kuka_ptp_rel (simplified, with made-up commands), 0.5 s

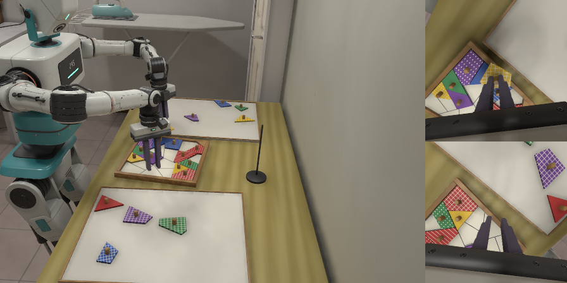R joints 104 37 -111 103 -84 76 121, 461 -175 77, 3 -4 -100, -85 -53 0, 24. L joints 81 38 -82 108 80 -88 28, 451 121 79, 9 -8 -99, 66 75 0, 12. Torso joints 379. Base. Camera 692 -1270 832, -2 86 -51, 100 5 4

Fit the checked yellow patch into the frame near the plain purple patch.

R: PTP_REL {A1 -0.04, A2 9.17, A3 -2.93, A4 -13.94, A5 -0.60, A6 0.28, A7 -21.65}
L: PTP_REL {A1 1.56, A2 -19.95, A3 -1.53, A4 -17.52, A5 1.78, A6 1.17, A7 -21.28}
L: GRIP(0.0)
SET_torso({t1 1.2})
